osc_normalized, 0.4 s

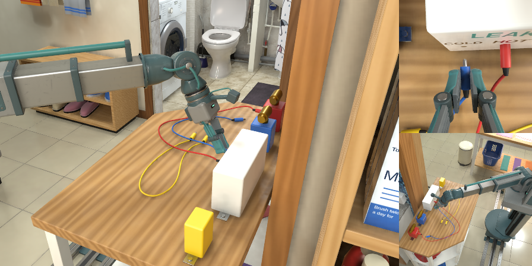R 675 454 58, 47 0 -89, 0 -100 0, 11. Base. Camera 946 -308 575, -34 79 -51, 91 41 2

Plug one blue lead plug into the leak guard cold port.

[0.068, -0.001, 0.000, 0.000, 0.000, 0.000, 1.00, 0.000, 0.000, 0.000]
